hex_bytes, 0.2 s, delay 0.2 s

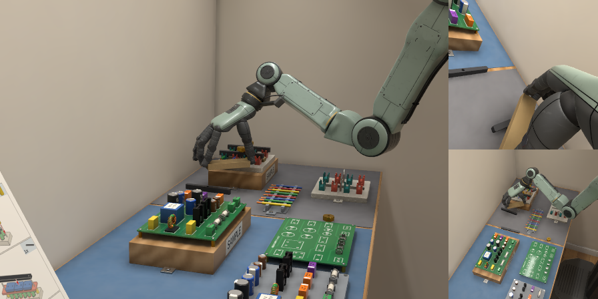R 17 376 1620, -2 100 0, -95 -2 -31, 115, tips 19 -14 147, 27 125 149, 5 125 150, -17 138 141. Base. Camera 1320, 0 21 98, 100 -2 0

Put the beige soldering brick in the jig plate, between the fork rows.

7FF7FD80680080080016C800800800800800800800800800800800800642800800
